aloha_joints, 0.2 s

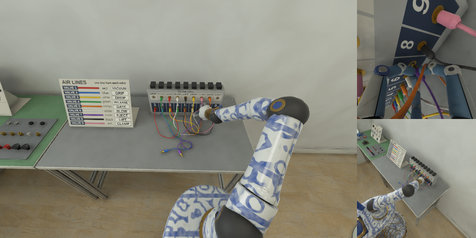R joints 37 56 42 106 12 -21 144, 703 7 918, 77 18 -61, -63 13 -76, 11, tips 0 -12 133, 12 7 134, -12 6 134. Torso joints 572. Base. Head 0 48. Camera 19 151 1595, 67 0 -74, 0 -100 0
[0.651, 0.978, 0.739, 1.852, 0.210, -0.367, 2.517, 0.07, 0.000, -0.012, 0.133, 0.012, 0.007, 0.134, -0.012, 0.006, 0.134, 0.572, 0.000, 0.000, 0.000, 0.000, 0.836]

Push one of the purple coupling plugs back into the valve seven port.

[0.701, 1.033, 0.793, 1.881, 0.121, -0.464, 2.517, 0.00, 0.000, -0.007, 0.133, 0.010, 0.006, 0.133, -0.010, 0.006, 0.133, 0.572, 0.000, 0.000, 0.000, 0.000, 0.836]
